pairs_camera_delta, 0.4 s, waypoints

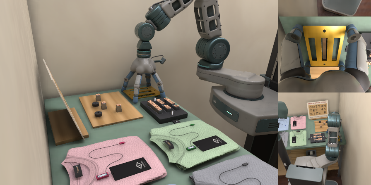R 16 -3 907, -2 93 38, -33 35 -88, 160, tips 0 -93 157, 94 0 158, 0 93 158, -93 0 157. Base. Camera 353, 2 -93 -37

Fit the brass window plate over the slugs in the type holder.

position x=-1 y=+1 z=+0 rotation rx=+0.0 ry=+0.0 rz=+0.1 grip=-15 thumb thumb_x=+0 thumb_y=+13 thumb_z=+0 index index_x=-12 index_y=+0 index_z=+0 middle middle_x=+0 middle_y=-12 middle_z=+0 ring ring_x=+12 ring_y=+0 ring_z=+0 | base forward=+0 left=+0 turn_left=+0.0
